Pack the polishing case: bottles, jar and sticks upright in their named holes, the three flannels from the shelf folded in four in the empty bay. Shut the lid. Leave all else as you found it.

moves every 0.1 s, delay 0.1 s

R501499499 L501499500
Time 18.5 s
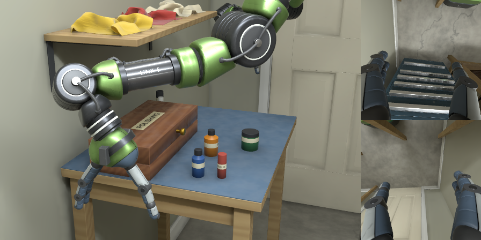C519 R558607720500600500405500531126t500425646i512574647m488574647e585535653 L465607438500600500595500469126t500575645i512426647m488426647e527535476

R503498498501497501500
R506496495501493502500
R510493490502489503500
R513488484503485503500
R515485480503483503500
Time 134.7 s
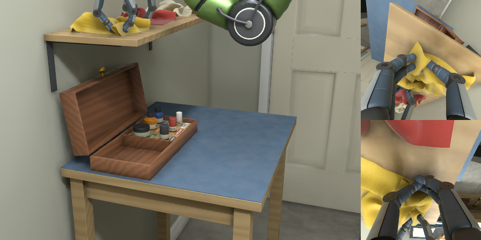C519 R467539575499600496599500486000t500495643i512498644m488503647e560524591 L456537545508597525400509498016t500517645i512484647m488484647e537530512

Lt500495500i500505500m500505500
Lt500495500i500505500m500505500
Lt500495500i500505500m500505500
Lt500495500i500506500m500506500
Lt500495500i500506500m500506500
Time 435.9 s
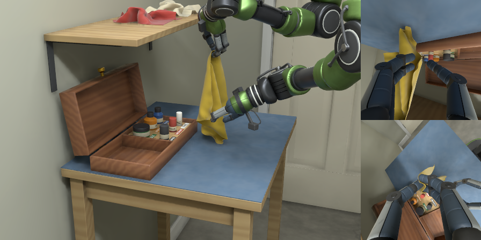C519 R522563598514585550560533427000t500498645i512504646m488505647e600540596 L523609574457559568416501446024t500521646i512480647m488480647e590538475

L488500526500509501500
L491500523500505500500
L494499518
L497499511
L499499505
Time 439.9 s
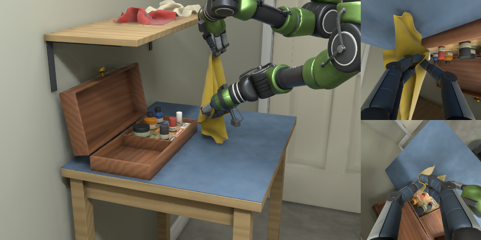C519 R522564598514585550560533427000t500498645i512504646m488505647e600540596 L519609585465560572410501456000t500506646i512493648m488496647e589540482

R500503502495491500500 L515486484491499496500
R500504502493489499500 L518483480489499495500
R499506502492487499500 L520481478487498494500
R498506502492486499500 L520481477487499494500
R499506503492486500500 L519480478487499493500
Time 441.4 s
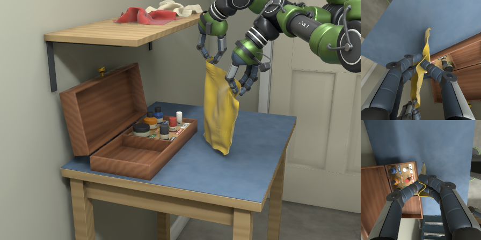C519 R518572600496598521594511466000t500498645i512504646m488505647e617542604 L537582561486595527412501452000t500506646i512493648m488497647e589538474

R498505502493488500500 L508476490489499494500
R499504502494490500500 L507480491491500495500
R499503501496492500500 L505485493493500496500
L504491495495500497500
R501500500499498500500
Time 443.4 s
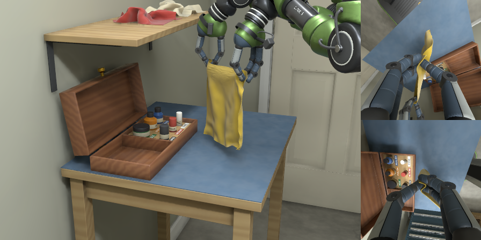C519 R518574601494599512598508480000t500498645i512504646m488506647e621542605 L540574558493599514413501452000t500506646i512493648m488497647e587540480

R514519507 L514519506
R520521510 L520521509
R525522512 L525522511
R527521513 L527521512
R527520513 L528521512
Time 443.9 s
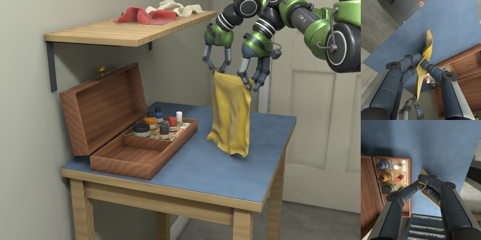C519 R526583605494599512598508480000t500498645i512504646m488506647e631540606 L547582562493599514412500452000t500506646i512493648m488497647e584540479

R527521513500501500500 L527522512
R526522512 L526523512
R525523512500502500500 L526524511
R524524511500502500500 L525524511
R524524511500502500500 L525525511
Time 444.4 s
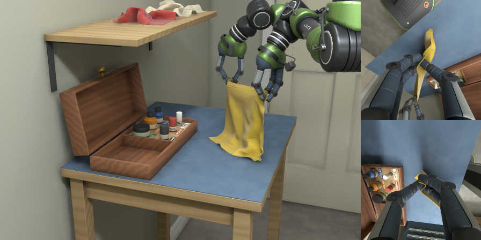C519 R536592610494599512597508478000t500498645i512504646m488506647e643538605 L558592567492599514413500451000t500506646i512493648m488497647e581540482

R524524511500502500500 L524525511
R524525511500502500500 L524526511
R524525511500502501500 L524526510
R523524511500502501500 L524525510
R522523510 L523524510
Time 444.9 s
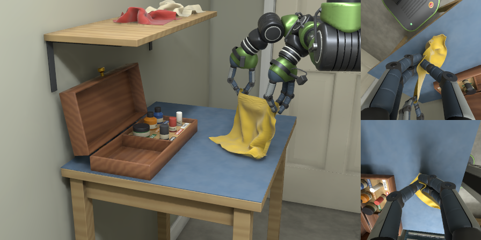C519 R547603615494599512596509475000t500498645i512504646m488506647e652534603 L568603572492599514413500451000t500506646i512493648m488497647e579541488

R519521509500502500500 L521522509
R516517508 L517518507
R512513506 L513514505
R508508504501501500500 L508508502
L504504501
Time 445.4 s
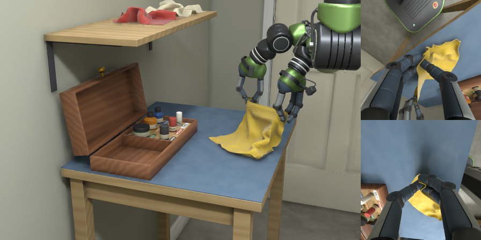C519 R553610619495599512596508473000t500498645i512504646m488505647e656532600 L575610576493599514413500451000t500506646i512493648m488497647e579542493

hold
hold
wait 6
R502501503500502501500 L504502503502500501500
R504503507501503502500 L508503507503501502500
R507504511502505502500 L513505513505501503500
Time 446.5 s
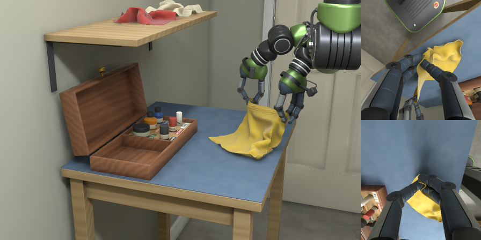C519 R554611619494599512595509472000t500498645i512504646m488505647e656532599 L576611576492599515413500452000t500506646i512493648m488497647e579542494

R509505514503506503500 L515506516506501503500
R510506516504507503500 L517507518507501504500
R510507517504508503500 L518506519508502504500
R509506516504507503500 L517506518507502503500
R508505515503507503500 L515506516507502503500
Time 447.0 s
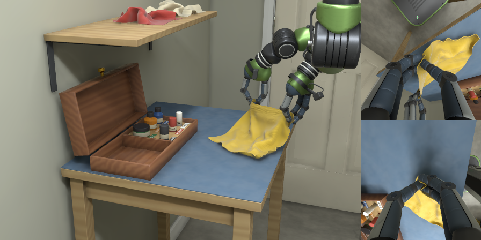C519 R558614626491598517592514464000t500498645i512504646m488506647e658531596 L582613584487596524412500453000t500506646i512493648m488497647e581542499

R507504512503505503500 L512505513506501503500
R505503510502504502500 L510504510505501502500
R503502506502503501500 L507502505
hold
L502501499
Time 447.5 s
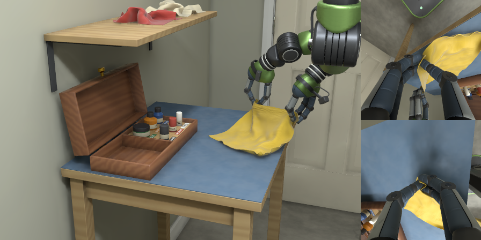C519 R560615630490597521589518458000t500498645i512504646m488506647e659530594 L586615590485594530411500454000t500506646i512493648m488497647e582542502

hold
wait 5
R498499501
hold
R496498499500499500500 L498499496500499500500
R492497495500496500500 L494498493499498500500
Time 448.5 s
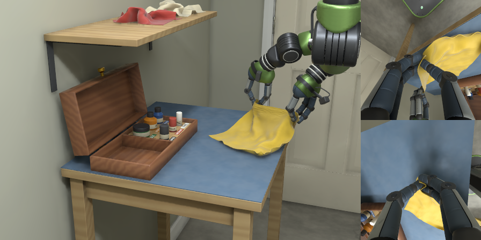C519 R560615630490597521589518458000t500498645i512504646m488506647e659530594 L586615590485594530411500455000t500506646i512493648m488497647e582542502

R487496490501493500500 L488496488498497499500
R482494484501490500500 L483495483497496499500
R478494481501487499500 L479494481496495498500
R476494479501486498500 L477496480496494498500
R475498479501487497500 L477500479498495498500
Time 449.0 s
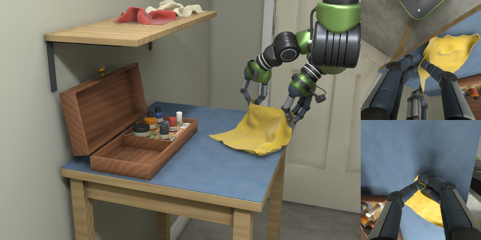C519 R554614625488597520594518471000t500498645i512504646m488506647e657532599 L580613585485595526413500450000t500506646i512493648m488497647e580542498

R476504480502489497500 L477506480500496497500
R476509480503491496500 L478511480501497497500
R477513481503492495500 L478513481502498496500
R477514481503493495500 L478515481503498496500
R477515482503493494500 L478516482503498496500
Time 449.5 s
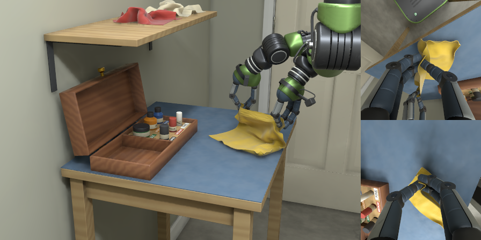C519 R544617616491597522598513486000t500498645i512503646m488506647e647536606 L571617577489596525416504445000t500506646i512493648m488497647e579541489

R478516483504492493500 L479517483504499495500
R478518484504491492500 L480518484504499494500
R480519485505491491500 L480519484505499493500
R480520485505491490500 L480520485506499493500
R481519486505492490500 L481519486506500493500
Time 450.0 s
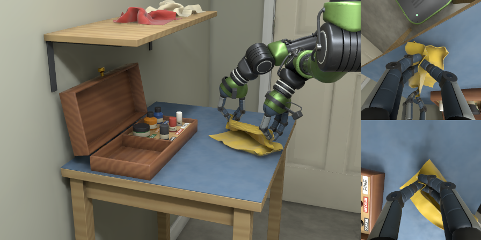C519 R535624610499596528600502498000t500498645i512503646m488506647e631540606 L562624570497595530418515445000t500506646i512493648m488497647e581540481

R481518487504494491500 L482518486505500494500
R483515489503497493500 L484515488504500495500
R486511491502499496500 L487512490503500496500
R491507493502500498500 L491508493
R496504496501500499500 L495504496
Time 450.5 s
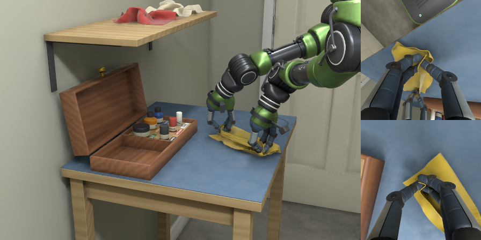C519 R528631605507594533599491504000t500498645i512503646m488506647e617542604 L554631565505593536420525446000t500506646i512493648m488497647e586539478

hold
hold
hold
hold
hold
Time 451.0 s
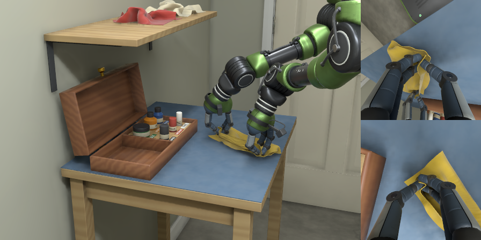C519 R527632604508594534599490504000t500498645i512503646m488506647e616542604 L554632564505593537420526446000t500506646i512493648m488497647e586539478

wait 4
Rt500526483i500481489m500478488 Lt500472482i500525485m500522487
Rt500514491i500491494m500488493 Lt500484490i500515491m500511493
Rt500494498i500506499m500504498 Lt500503498i500498497m500494498
Rt500483501i500515501m500512500 Lt500514500i500489498m500486499
Rt500481501i500516501m500514500 Lt500516501i500487499m500483500
Rt500485501i500513501m500511501 Lm500487501
Rt500495500i500505500m500504500 Lt500504501i500495501m500494501
